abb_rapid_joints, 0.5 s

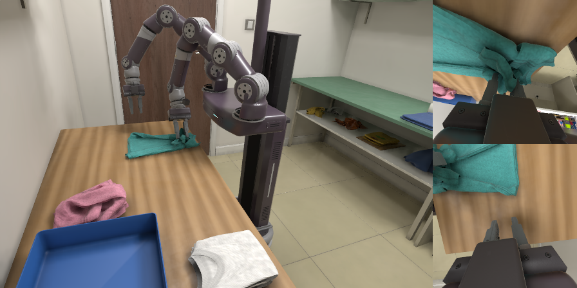R joints 14 34 12 101 32 43 -130, 451 -206 881, -1 37 -93, 100 1 0, 30. L joints -56 48 3 111 -25 48 -12, 278 -4 823, 1 54 -84, -100 0 -1, 30. Torso joints 656. Base. Camera 537 1023 1326, -34 -82 -45, -93 36 5
T_ROB_R: MoveAbsJ [14.3,34.0,11.5,101.4,31.5,43.5,-130.1], vmax, fine, tool0;
T_ROB_R: g_MoveTo 30.1;
T_ROB_L: MoveAbsJ [-55.6,48.0,3.0,111.2,-25.0,48.2,-12.5], vmax, fine, tool0;
T_ROB_L: g_MoveTo 29.7;
Set_torso [655.9];
Set_base [0.0,0.0,0.0];

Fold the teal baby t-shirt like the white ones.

T_ROB_L: MoveAbsJ [-53.1,39.1,2.3,117.1,-21.6,42.2,-18.0], vmax, fine, tool0;
